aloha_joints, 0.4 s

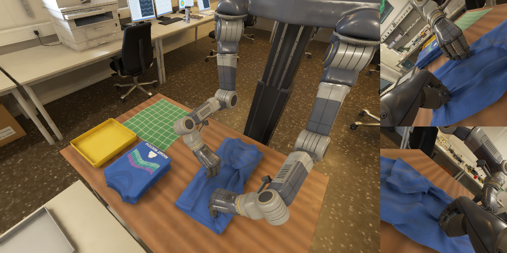R joints -41 18 44 78 32 -92 -90, 417 -19 832, 0 12 -99, -1 99 12, 0, tips 16 43 123, 20 57 125, 4 54 125, -12 51 122, -28 53 109. L joints 13 34 -21 54 55 -80 -85, 529 90 835, 2 -12 -99, -11 99 -12, 0, tips 16 -39 125, 22 -51 126, 5 -50 126, -13 -47 122, -28 -49 109. Torso joints 668. Base. Camera 834 195 1514, -57 -46 -68, -63 77 1
[0.233, 0.588, -0.373, 0.950, 0.966, -1.395, -1.485, 0.00, 0.016, -0.039, 0.125, 0.022, -0.051, 0.126, 0.005, -0.050, 0.126, -0.013, -0.047, 0.122, -0.028, -0.049, 0.109, -0.724, 0.316, 0.766, 1.361, 0.553, -1.601, -1.579, 0.00, 0.016, 0.043, 0.123, 0.020, 0.057, 0.125, 0.004, 0.054, 0.125, -0.012, 0.051, 0.122, -0.028, 0.053, 0.109, 0.668, 0.000, 0.000, 0.000]

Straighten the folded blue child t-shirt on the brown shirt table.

[0.214, 0.592, -0.374, 0.946, 0.967, -1.381, -1.471, 0.00, 0.016, -0.058, 0.119, 0.020, -0.039, 0.122, 0.004, -0.046, 0.124, -0.013, -0.048, 0.122, -0.028, -0.050, 0.109, -0.731, 0.322, 0.759, 1.354, 0.544, -1.594, -1.564, 0.00, 0.016, 0.051, 0.120, 0.020, 0.049, 0.123, 0.005, 0.051, 0.124, -0.012, 0.050, 0.122, -0.028, 0.052, 0.109, 0.668, 0.000, 0.000, 0.000]
